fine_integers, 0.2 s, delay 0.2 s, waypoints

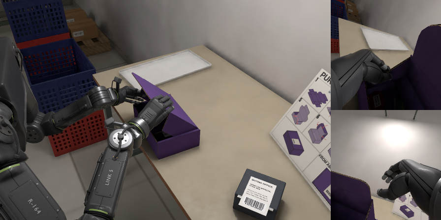R 505 -70 248, 58 67 -47, 62 2 79, 24, tips 13 21 104, 18 58 106, 3 58 106, -10 58 102, -23 60 92. L 517 188 121, 91 -15 -38, -7 -97 21, 0, tips 13 -33 105, 19 -44 106, 4 -46 106, -10 -41 102, -23 -39 92. Base. Camera 278 -790 802, 25 76 -60, 94 -34 -3
50482,-7049,24823,14477,21500,15407,2438,1285,2073,10443,1761,5789,10556,341,5753,10556,-1002,5845,10235,-2319,6004,9221,51711,18812,12128,24388,834,16109,0,1349,-3326,10526,1932,-4403,10612,383,-4618,10568,-1030,-4053,10199,-2295,-3899,9180,0,0,0

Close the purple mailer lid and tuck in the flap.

49096,-2669,24933,14491,21493,15420,1238,1290,2369,10430,1760,5336,10543,342,5471,10541,-1002,5545,10235,-2319,5704,9221,51753,18763,12069,24347,885,16100,26,1758,-4624,10101,1740,-3513,10295,393,-4043,10291,-1030,-4045,10199,-2319,-3891,9178,5,-52,6
